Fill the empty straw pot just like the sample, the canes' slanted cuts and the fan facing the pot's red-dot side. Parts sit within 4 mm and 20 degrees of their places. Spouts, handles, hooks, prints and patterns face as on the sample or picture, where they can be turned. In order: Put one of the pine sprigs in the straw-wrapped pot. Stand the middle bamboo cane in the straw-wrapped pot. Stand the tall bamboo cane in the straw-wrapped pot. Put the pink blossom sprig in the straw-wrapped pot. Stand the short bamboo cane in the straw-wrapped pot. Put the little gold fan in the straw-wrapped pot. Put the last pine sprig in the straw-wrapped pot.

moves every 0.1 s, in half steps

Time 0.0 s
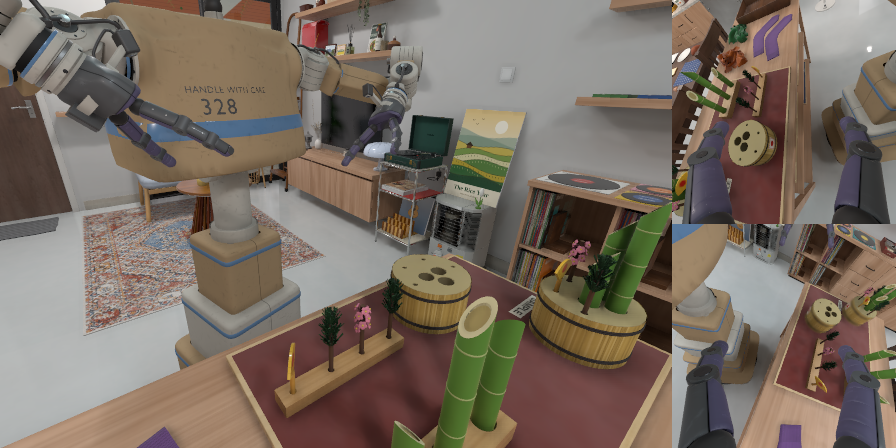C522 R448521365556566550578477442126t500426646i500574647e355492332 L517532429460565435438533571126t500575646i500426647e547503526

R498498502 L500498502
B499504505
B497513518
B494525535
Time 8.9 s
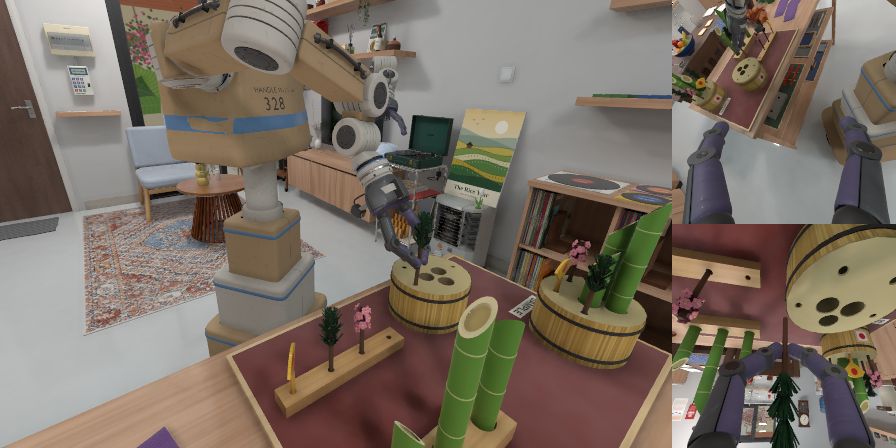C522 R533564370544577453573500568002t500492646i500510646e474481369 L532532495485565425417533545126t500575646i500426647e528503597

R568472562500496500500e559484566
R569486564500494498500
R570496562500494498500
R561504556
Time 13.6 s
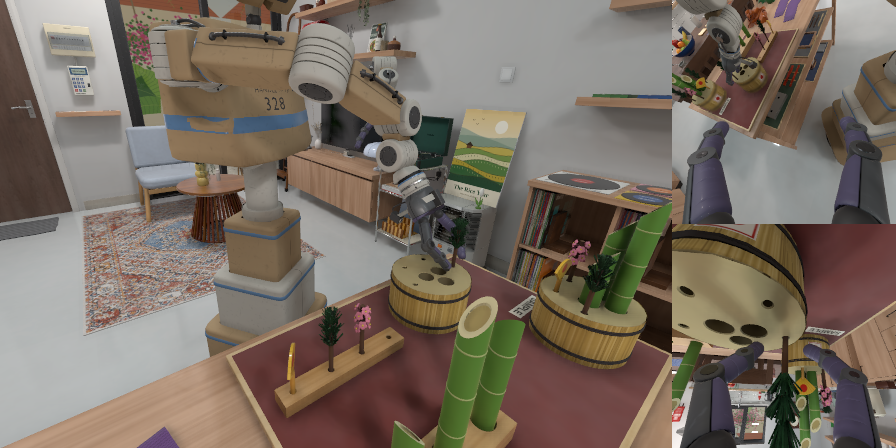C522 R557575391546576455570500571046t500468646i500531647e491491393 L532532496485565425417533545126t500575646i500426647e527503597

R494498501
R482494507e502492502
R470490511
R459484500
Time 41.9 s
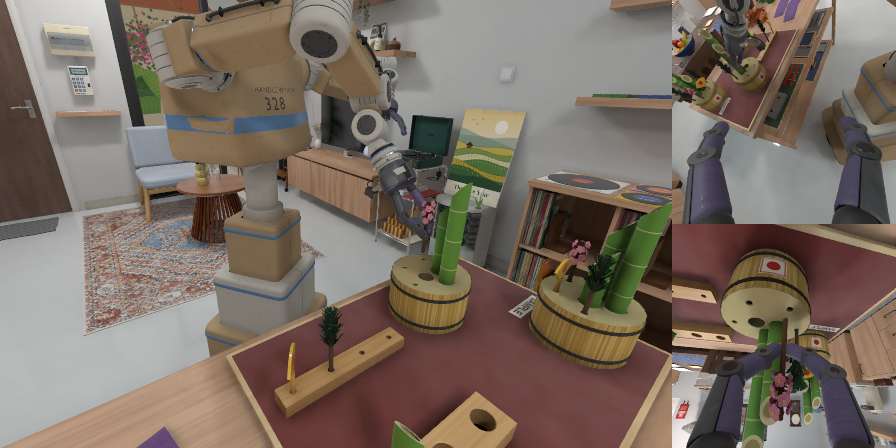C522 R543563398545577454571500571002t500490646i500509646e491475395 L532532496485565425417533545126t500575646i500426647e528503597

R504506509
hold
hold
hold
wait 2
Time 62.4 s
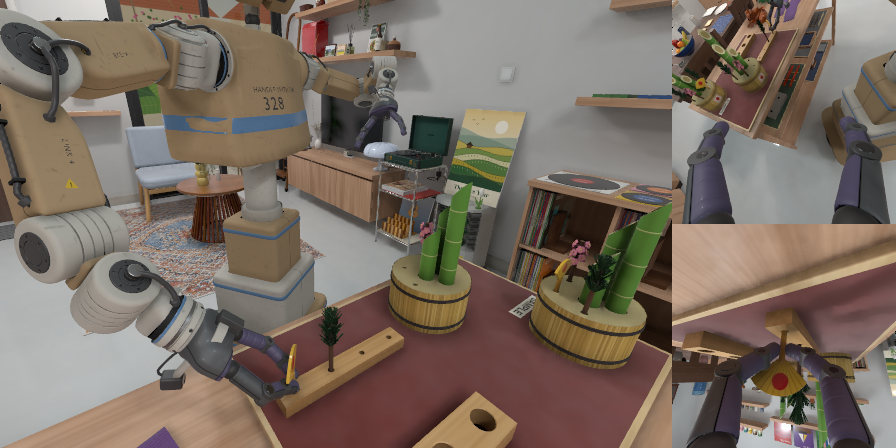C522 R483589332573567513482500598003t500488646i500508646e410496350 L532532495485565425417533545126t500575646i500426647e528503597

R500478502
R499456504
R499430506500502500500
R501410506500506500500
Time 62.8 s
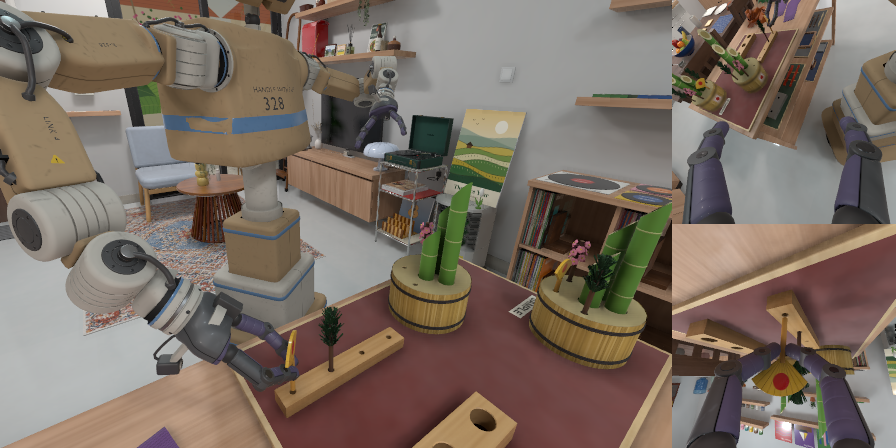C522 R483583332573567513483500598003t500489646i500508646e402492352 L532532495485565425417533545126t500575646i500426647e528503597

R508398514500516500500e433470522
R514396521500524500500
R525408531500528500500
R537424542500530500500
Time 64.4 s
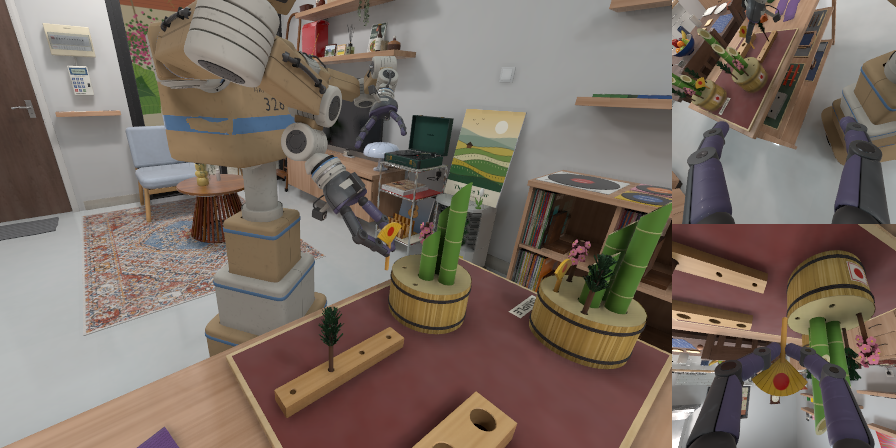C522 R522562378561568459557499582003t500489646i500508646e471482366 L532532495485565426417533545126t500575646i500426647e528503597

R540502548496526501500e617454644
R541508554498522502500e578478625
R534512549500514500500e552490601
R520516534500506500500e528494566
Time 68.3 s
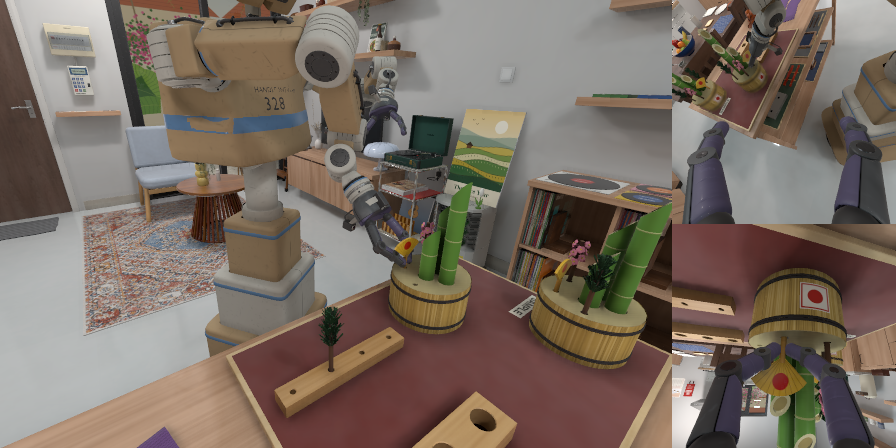C522 R532575391553567447569502572003t500489646i500508646e493484399 L532532496485565425417533545126t500575646i500426647e527503597

hold
hold
Rt500504498i500495498
Rt500501499i500498499
Rt500499500i500501500
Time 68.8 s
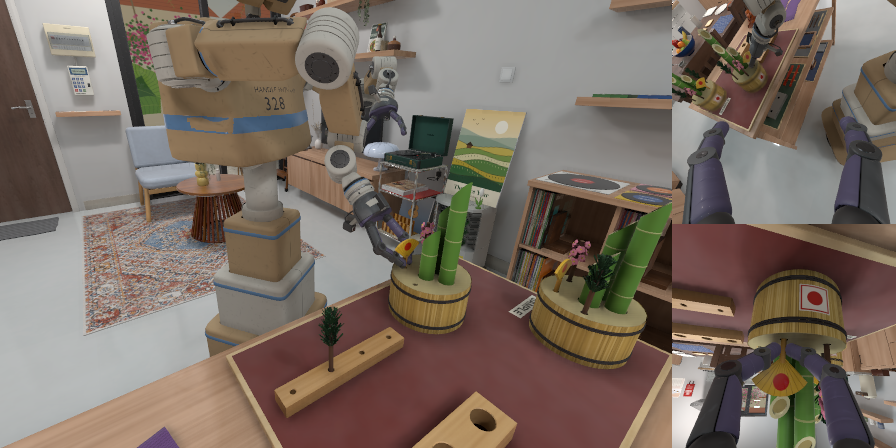C522 R533576391553567447569503572004t500488645i500509646e493484399 L532532496485565425417533545126t500575646i500426647e528503597

Rt500497500i500503500
Rt500495500i500505500
Rt500487500i500514500
R496498499t500490500
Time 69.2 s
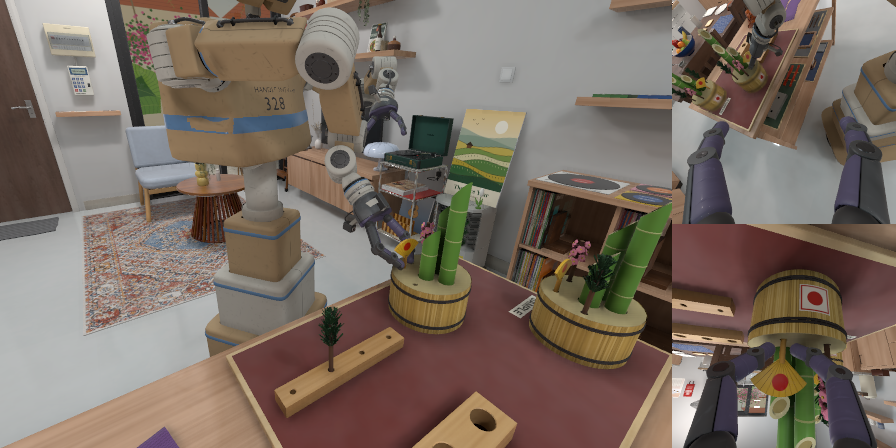C522 R533576391553567447569503572017t500482646i500515647e493484399 L532532496485565425417533545126t500575646i500426647e528503597

Ri500509500
hold
Ri500501500
hold
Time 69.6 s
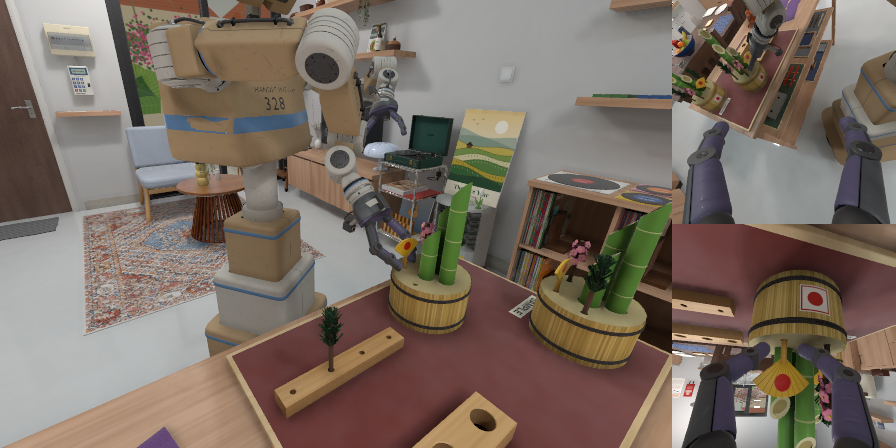C522 R533576391553567447569503572031t500476646i500523647e493484399 L532532496485565425417533545126t500575646i500426647e527503597

hold
R494496499
R484490501
R470484498500496500500
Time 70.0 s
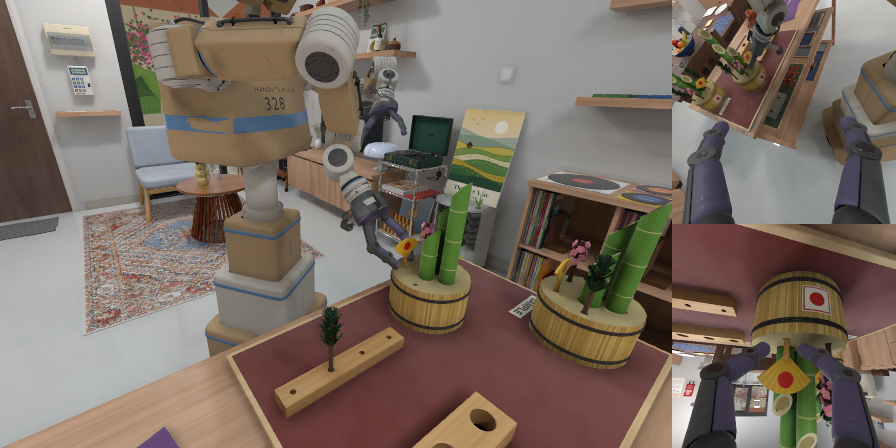C522 R531575391553567448569502572031t500476646i500523647e493484399 L532532496485565425417533545126t500575646i500426647e527503597

R453480481502488500500e487476469
R443478459502482502500e474466442
R442478449504476503500e453466406
R448482450504474503500e413474366
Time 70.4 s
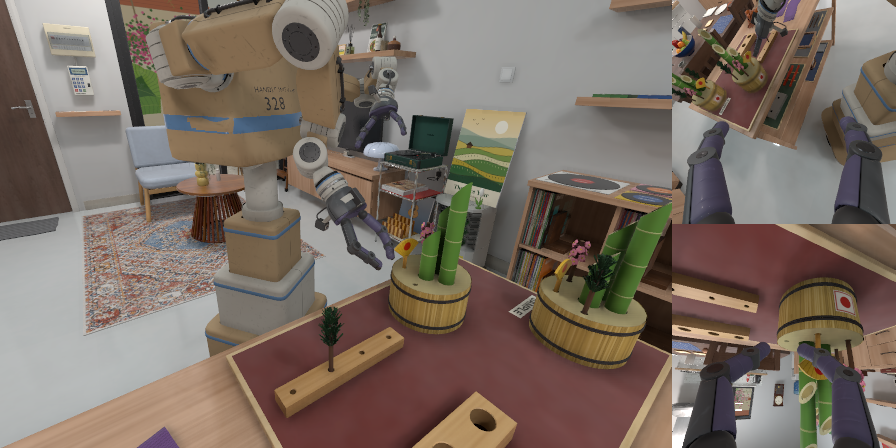C522 R520571383559569457557502582031t500476646i500523647e488478387 L532532496485565425417533545126t500575646i500426647e528503597

R454484453504476503500e376480349
R463486460502478502500e349488362
R470486466502480502500e329514379
R474484467502480502500e320534405
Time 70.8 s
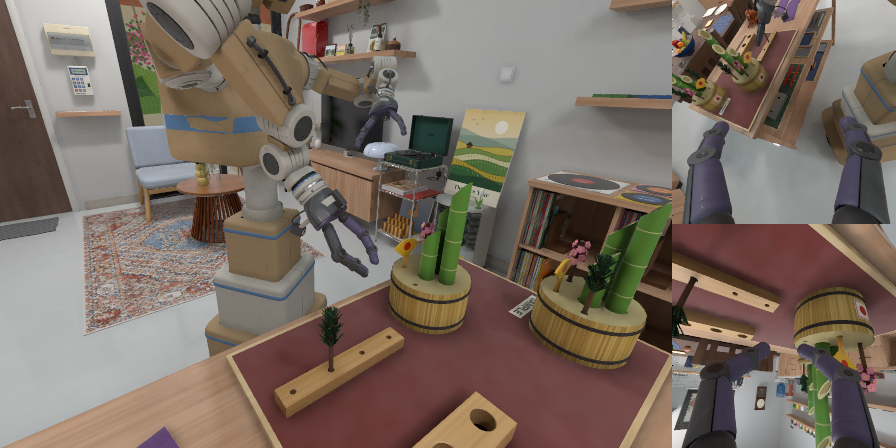C522 R512568374563571467544502590031t500476646i500523647e458476358 L532532495485565425417533545126t500575646i500426647e527503597

R468480455504474503500e295544431
R460478444504468501500e283550465
R453476434502464500500e295556498
R450478432502462502500e333554524
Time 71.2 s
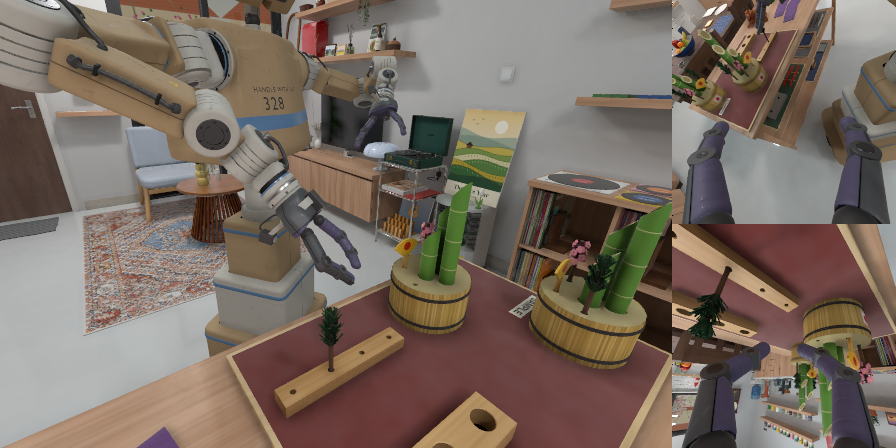C522 R503564361567572484522502598031t500476646i500523647e414487349 L532532495485565425417533545126t500575646i500426647e527503597

R450482432501462504500e383540529
R450486430501464504500e424520526
R453498434501468504500
R458510439501468504500
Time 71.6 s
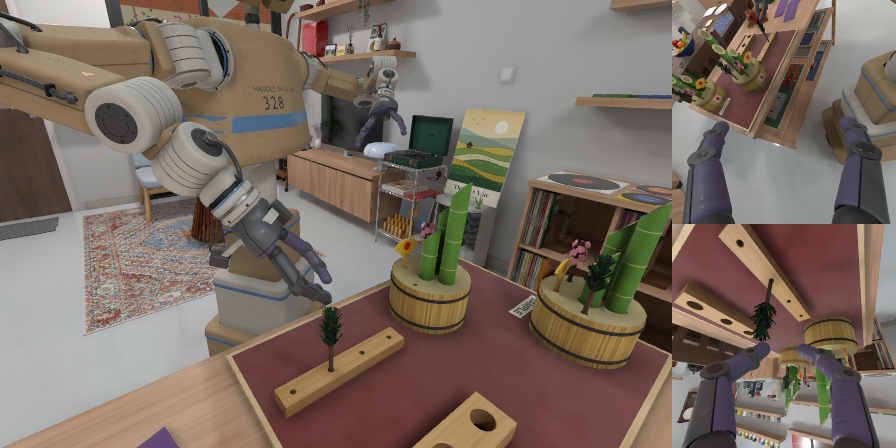C522 R493563347567574502496501600031t500476646i500523647e395493355 L532532495485565425417533545126t500575646i500426647e527503597

R468536451501468504500
R481560462499468504500
R492570478499476504500
R500568492499486504500
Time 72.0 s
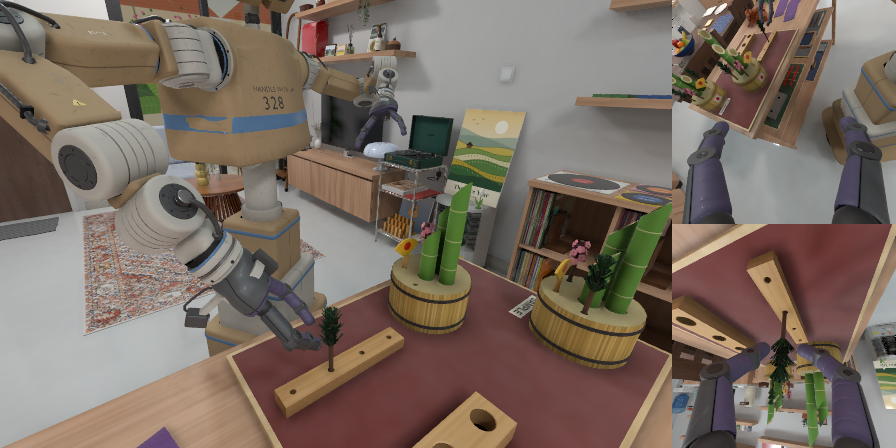C522 R490575339563576516476500597031t500476646i500523647e403491352 L532532495485565425417533545126t500575646i500426647e528503597

R502556498e549506489
R502538502e529512495
R499518504e514510499
Re508506501
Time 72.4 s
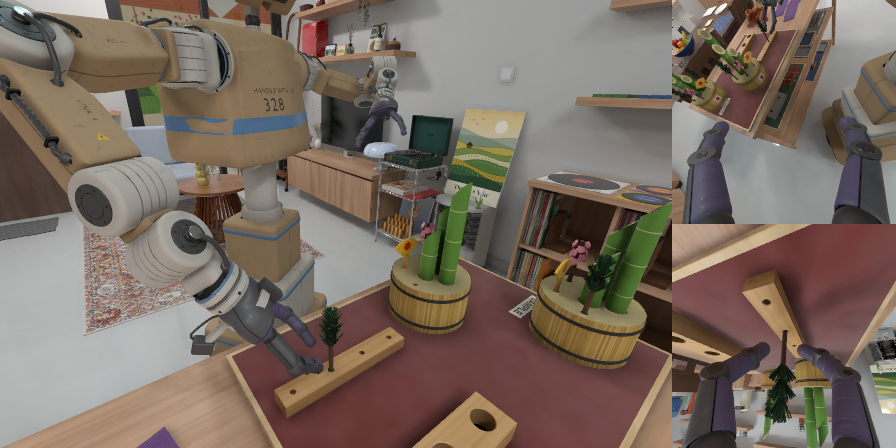C522 R490585339562577517474500597031t500476646i500523647e410492350 L532532495485565425417533545126t500575646i500426647e528503597

R500498502
hold
hold
hold
R497496504
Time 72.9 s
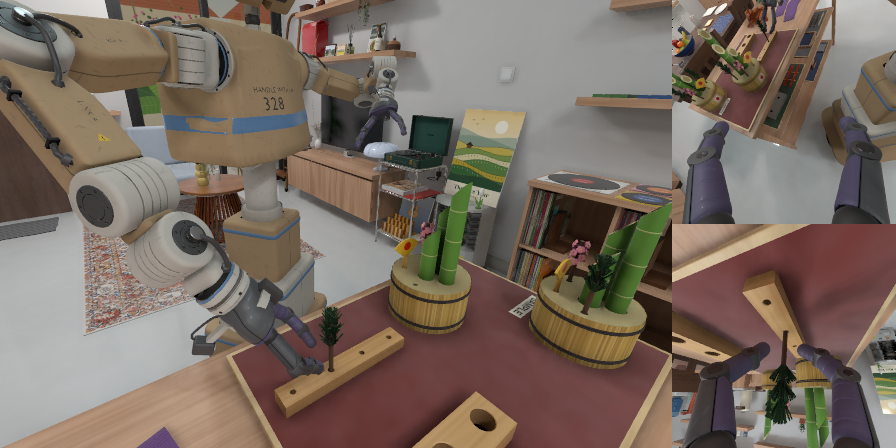C522 R490585339562577517474500597031t500476646i500523647e410492350 L532532495485565425417533545126t500575646i500426647e528503597

hold
hold
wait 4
R501496504
hold
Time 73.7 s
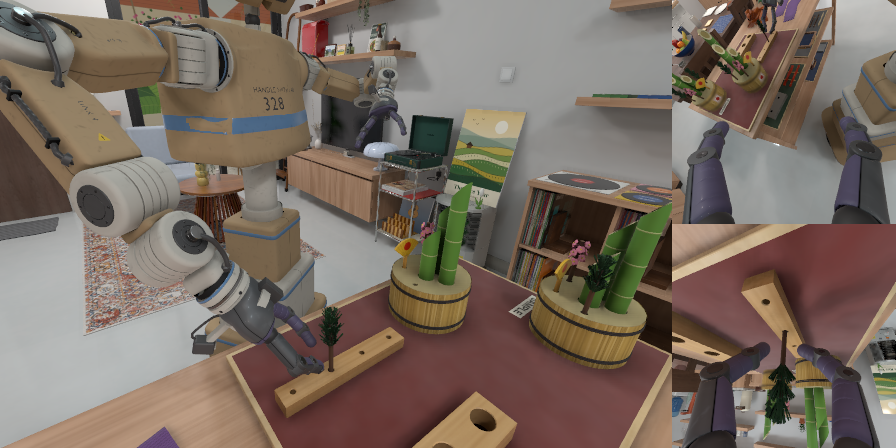C522 R491585339562577517474500597031t500476646i500523647e410492350 L532532495485565425417533545126t500575646i500426647e528503597

hold
R501496504i500499500
R511502506t500504500i500495500
R523510508
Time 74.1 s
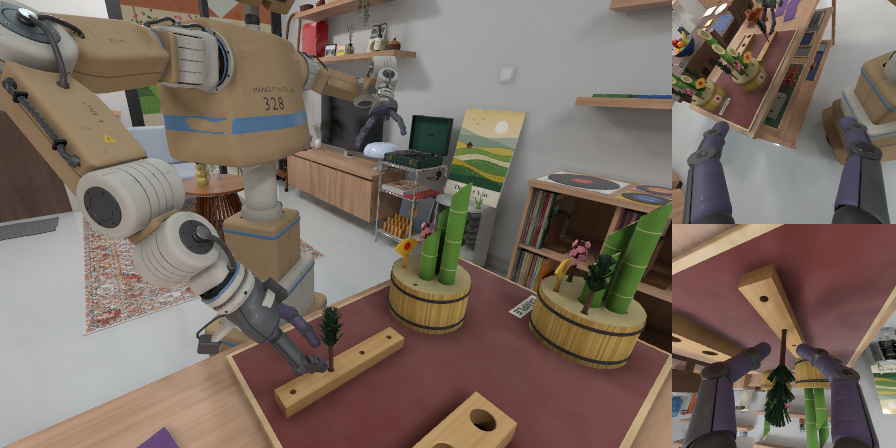C522 R492585340562577517474500597029t500477646i500522647e411492350 L532532495485565425417533545126t500575646i500426647e528503597

R526514511t500504500i500495500
R522512510t500504501i500495500
R513504507t500504501i500495500
Rt500504500i500495500
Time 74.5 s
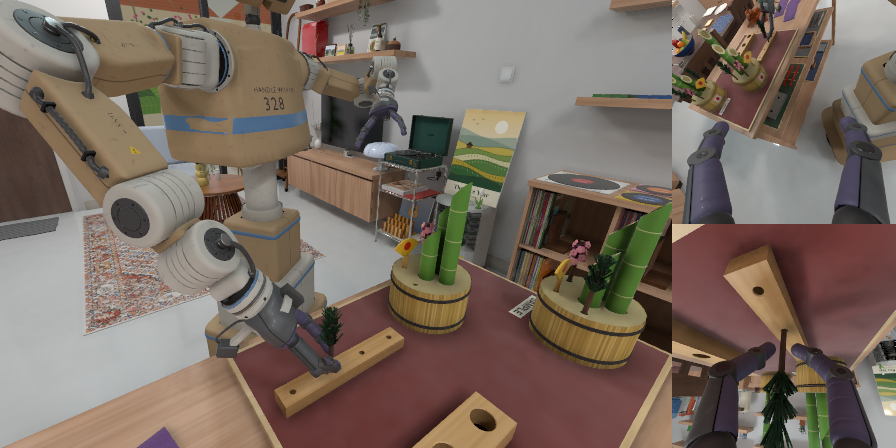C522 R497588341562577517474500597016t500483646i500515647e416494349 L532532495485565425417533545126t500575646i500426647e528503597

Rt500506500i500495500
Rt500506500i500495500
Rt500505500i500495500
Rt500506500i500495500
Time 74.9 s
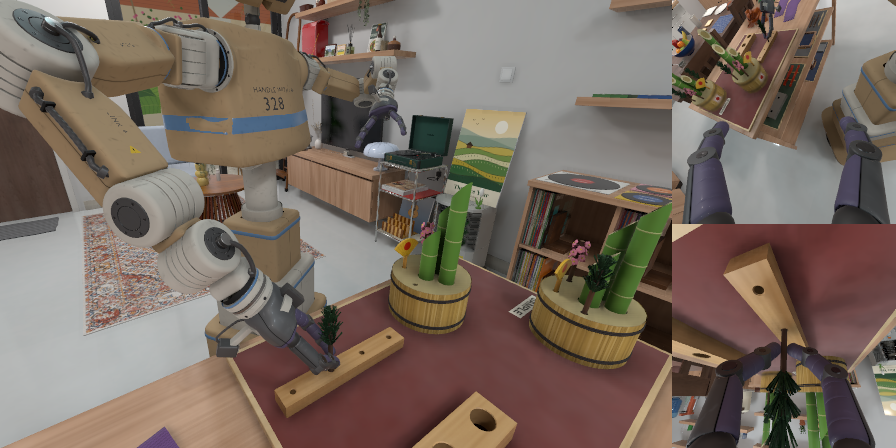C522 R497588341562577517474500597005t500489646i500511647e416494349 L532532495485565425417533545126t500575646i500426647e528503597

Rt500501500i500499500
Rt500504498i500494497
Rt500505497i500490495
Ri500491496
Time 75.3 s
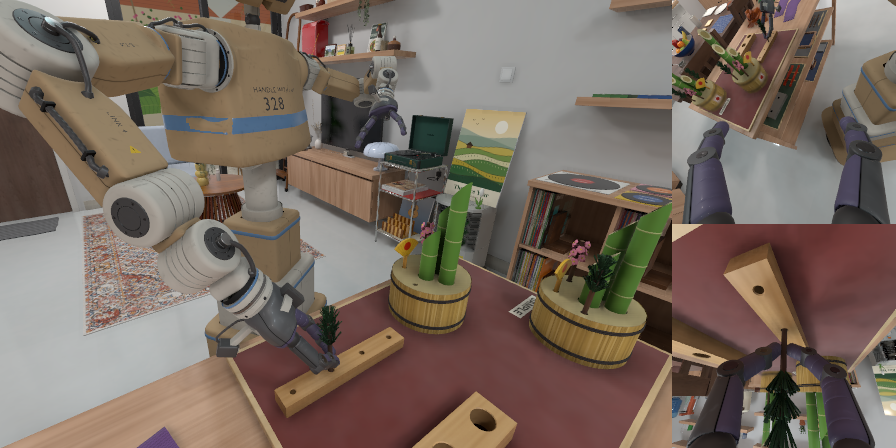C522 R497588341562577517474500597002t500490646i500509646e416494349 L532532495485565425417533545126t500575646i500426647e528503597

Rt500506498
hold
Rt500505498i500494498
Rt500501499i500498499
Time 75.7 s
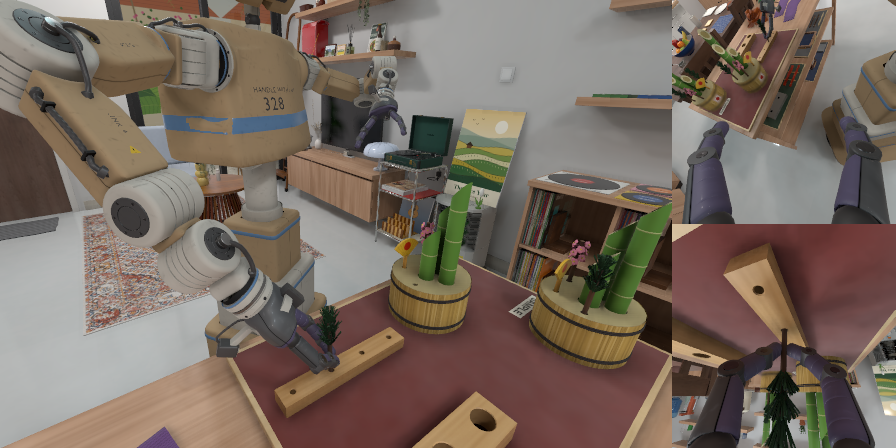C522 R497588341562577517474500597002t500490646i500509646e416494349 L532532495485565425417533545126t500575646i500426647e528503597

R498496502500498498500t500498500i500501500
Rt500496500i500503500
R498498502t500495500i500505500
R496498501t500495500i500505500
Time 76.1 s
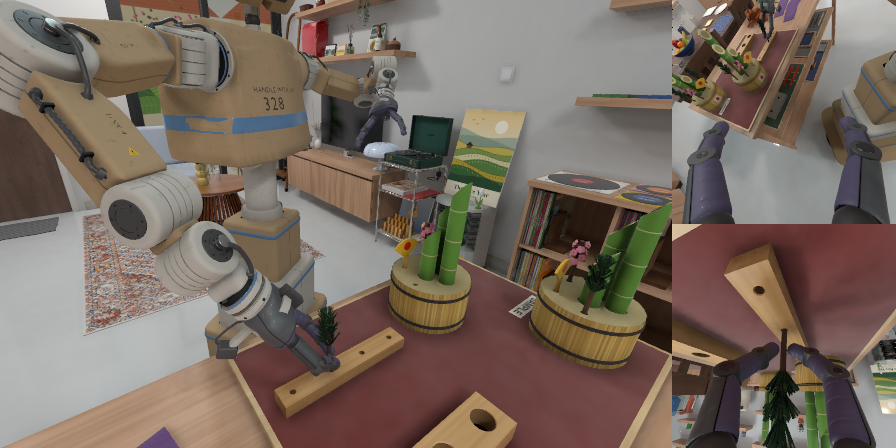C522 R497588341562576518473500596011t500485646i500513646e416494349 L532532495485565425417533545126t500575646i500426647e528503597

Rt500497500i500504500
R496496501
hold
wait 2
Rt500505500i500495500
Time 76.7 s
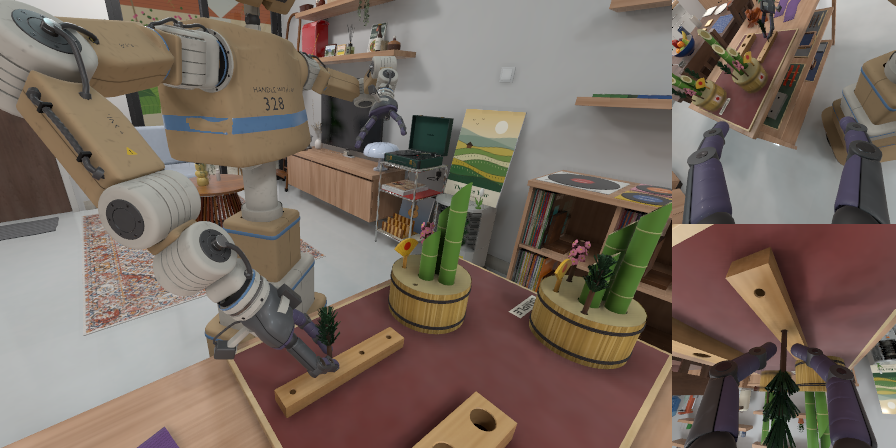C522 R496588341562576518473500596016t500483646i500516646e416494349 L532532495485565425417533545126t500575646i500426647e528503597

R500496502498502502500
Rt500505500i500495500
Rt500505500i500495500
Rt500505500i500495500
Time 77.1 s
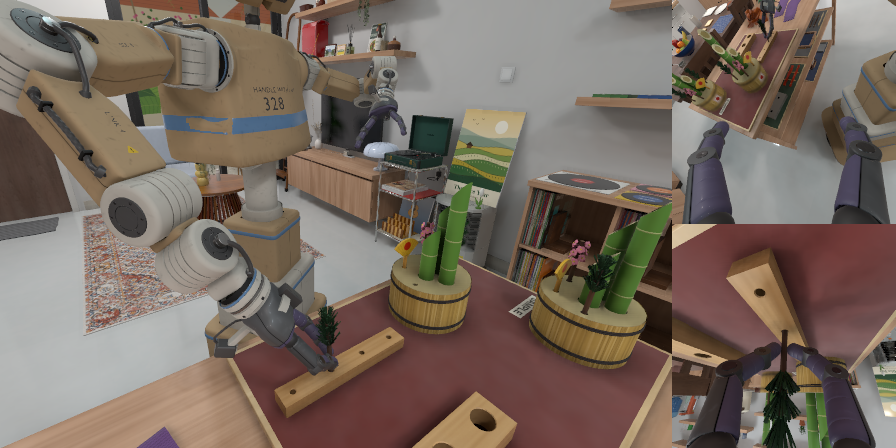C522 R496588341562577516474500597005t500489646i500511647e416494349 L532532495485565425417533545126t500575646i500426647e528503597

Rt500502499i500497499
Rt500504497i500492496
R498498502t500505497i500491495
Rt500506497i500491496
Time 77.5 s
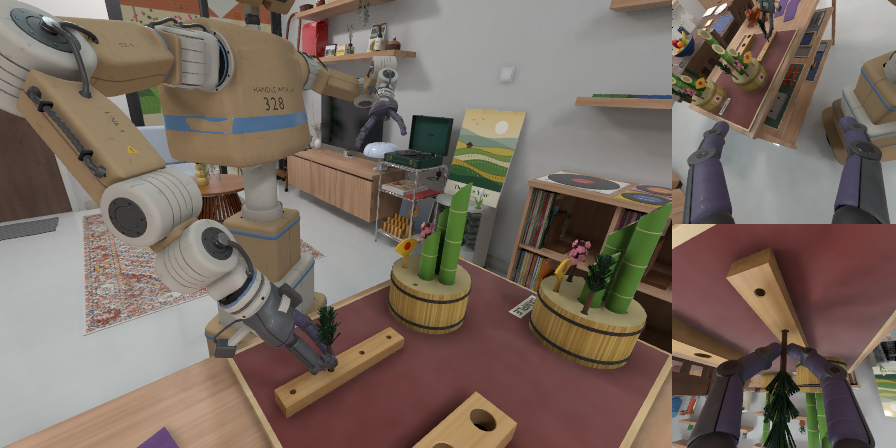C522 R496588341562577516474500597003t500490646i500509646e416494349 L532532495485565425417533545126t500575646i500426647e528503597

hold
R498494502t500506498i500492497
R498478502
R499462504500498498500
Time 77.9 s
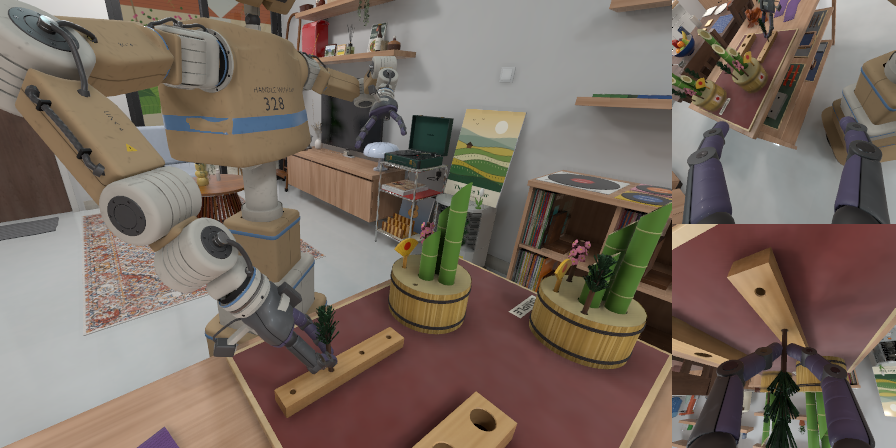C522 R496588341562577516474500597002t500491646i500509646e415493349 L532532495485565425417533545126t500575646i500426647e528503597

R503452507
R510448512
R528448526
R545454543500496500500
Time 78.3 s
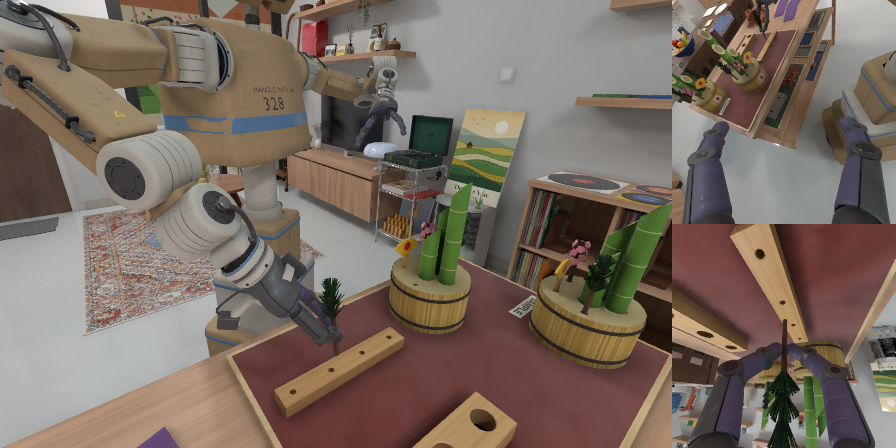C522 R499577344562576517473501596002t500491646i500509646e411491350 L532532495485565425417533545126t500575646i500426647e528503597

R559462554500492500500
R568468562500490500500
R570470562500488500500
R569470564500488500500
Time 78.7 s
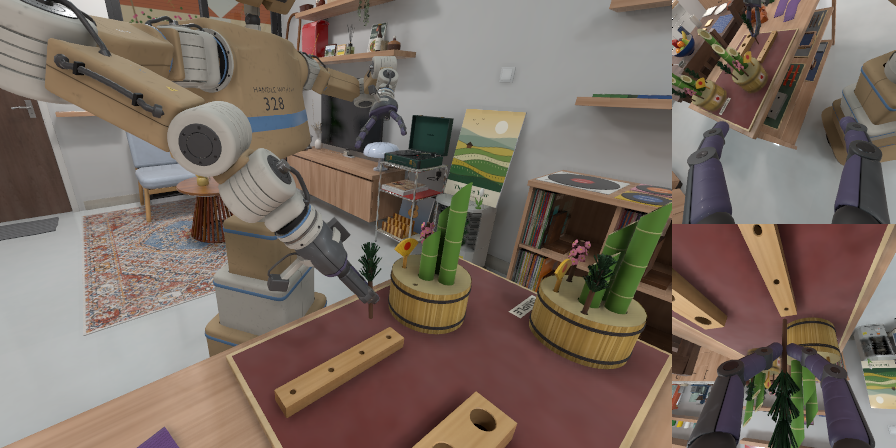C522 R514570356561576521466501594002t500491646i500509646e421490349 L532532495485565425417533545126t500575646i500426647e528503597

R570470562500488500500
R568470562500488500500
R561472556500490500500
R550480546500494500500
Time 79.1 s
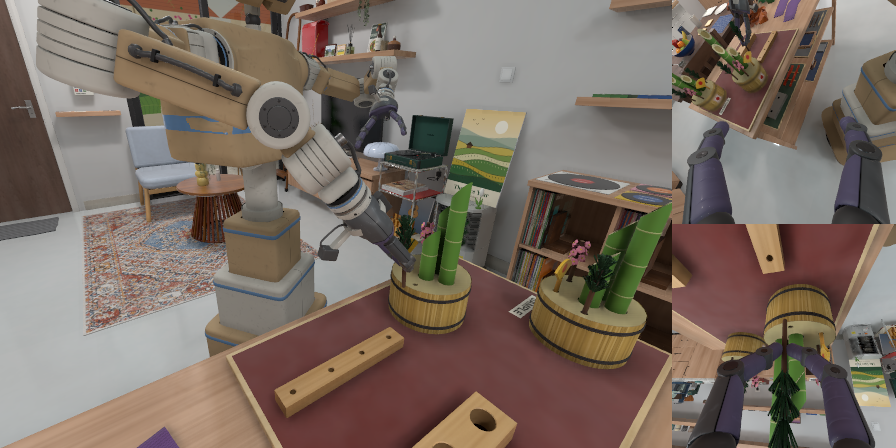C522 R528564369559577526459500591002t500491646i500509646e435489349 L532532495485565425417533545126t500575646i500426647e528503597

R533492533
R517502519
R507502507
hold
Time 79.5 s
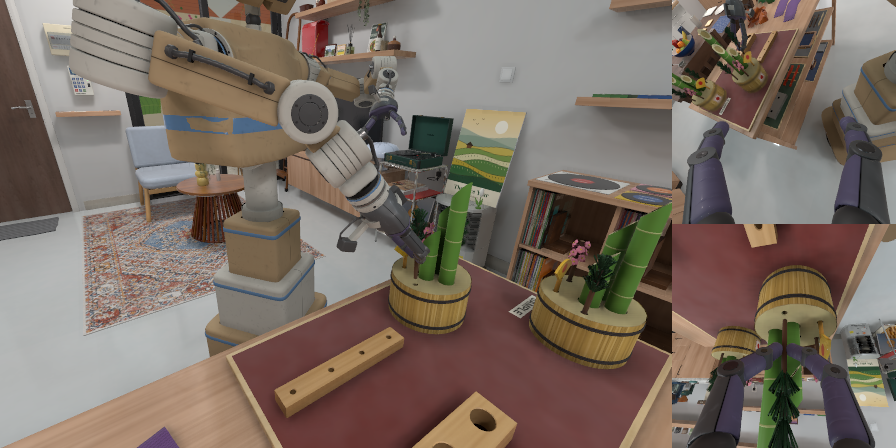C522 R534564374558577527458500591002t500491646i500509646e440489350 L532532495485565425417533545126t500575646i500426647e527503597

hold
R498498502
hold
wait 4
R496498499
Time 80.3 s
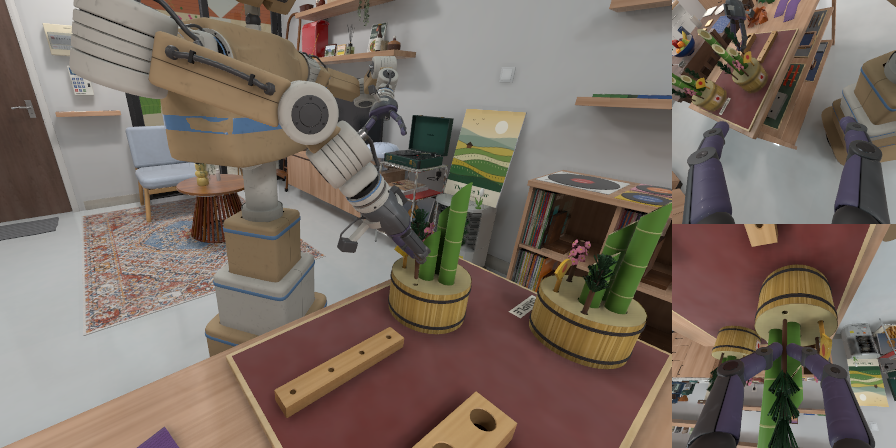C522 R534564374558577527458500591002t500491646i500509646e440489350 L532532495485565425417533545126t500575646i500426647e527503597

hold
hold
hold
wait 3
R501502504497498506500
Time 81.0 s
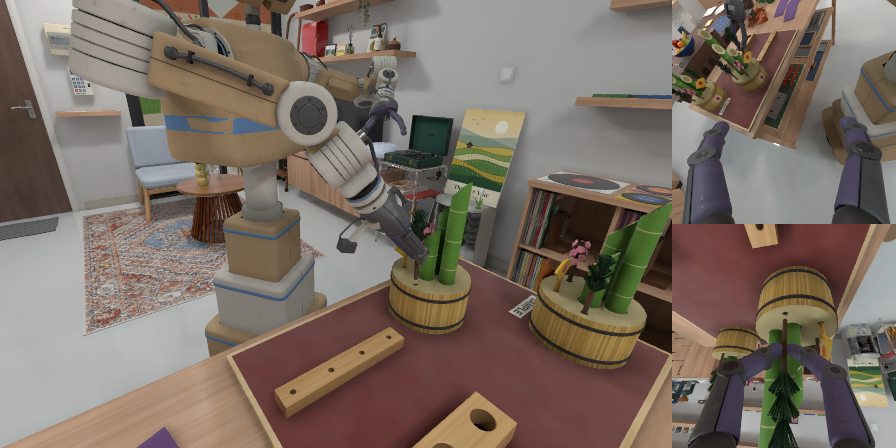C522 R533565374558577527457500590002t500491646i500509646e440489350 L532532495485565425417533545126t500575646i500426647e527503597

R505508507496500511500e537488509
R505514505496500509500
R500520502
R496528501
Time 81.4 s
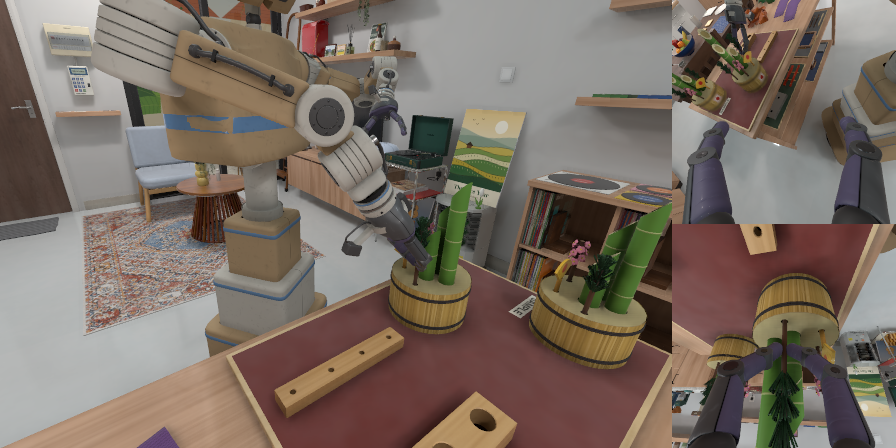C522 R534569375553581526457500590002t500491646i500509646e445488352 L532532495485565425417533545126t500575646i500426647e527503597

R496532501
R498526502
R498516502
R500506502
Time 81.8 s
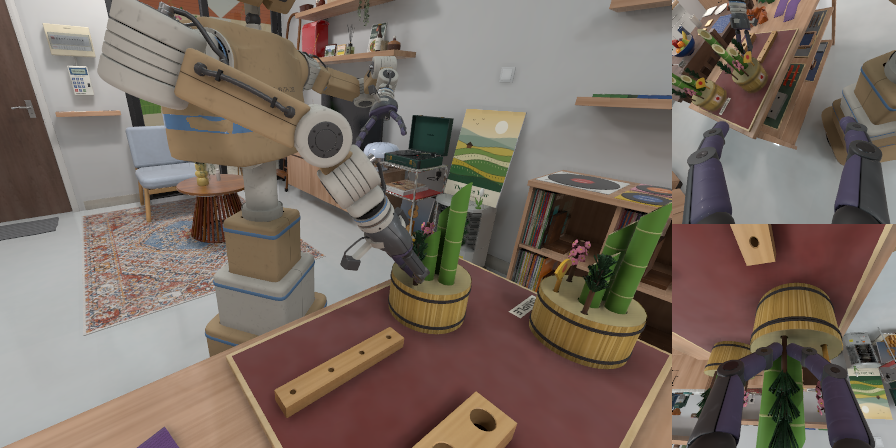C522 R534574374553581526457500590002t500491646i500509646e447491352 L532532495485565425417533545126t500575646i500426647e527503597

R498500502
hold
hold
Rt500504499i500493498
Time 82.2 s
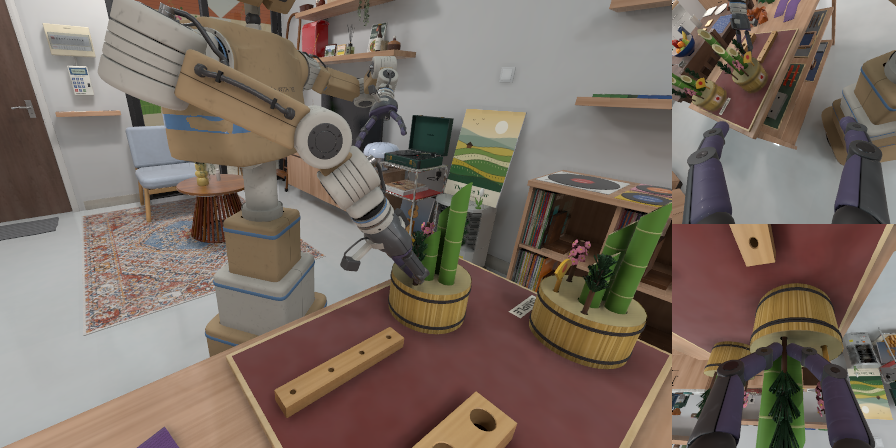C522 R534574374554581526457500590002t500491646i500509646e447491352 L532532495485565425417533545126t500575646i500426647e527503597

Rt500501499i500498499
Rt500499500i500501500
Rt500497500i500503500
Rt500495500i500505500
Rt500485500i500515500
